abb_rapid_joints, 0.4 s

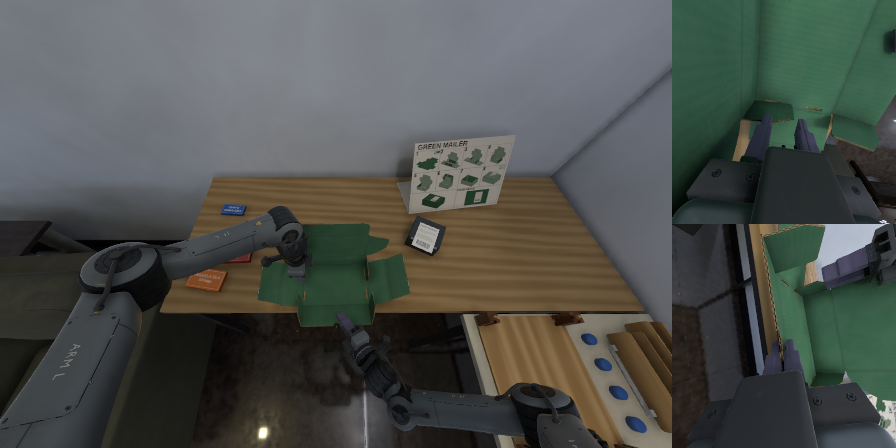R joints 22 33 -102 95 52 -18 -42, 373 -19 20, 80 49 -35, 40 1 92, 7. L joints 76 22 -101 78 -71 -10 57, 510 119 85, 1 -1 -100, -100 -2 -1, 35. Torso joints 487. Base. Head 0 57. Camera 230 0 827, 54 0 -84, 0 -100 0
T_ROB_R: MoveAbsJ [22.0,32.8,-102.3,95.2,52.4,-18.3,-42.4], vmax, fine, tool0;
T_ROB_R: g_MoveTo 7.1;
T_ROB_L: MoveAbsJ [75.9,21.6,-100.9,78.1,-70.9,-9.9,57.2], vmax, fine, tool0;
T_ROB_L: g_MoveTo 34.7;
Set_torso [487.4];
Set_base [0.0,0.0,0.0];
Set_head [0.1,57.3];

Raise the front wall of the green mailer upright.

T_ROB_R: MoveAbsJ [28.0,38.7,-96.3,106.7,28.7,-34.4,-25.4], vmax, fine, tool0;
T_ROB_R: g_MoveTo 0.5;
T_ROB_L: MoveAbsJ [75.6,21.3,-101.1,77.5,-71.0,-9.4,56.8], vmax, fine, tool0;
T_ROB_L: g_MoveTo 34.4;
Set_head [0.2,57.3];
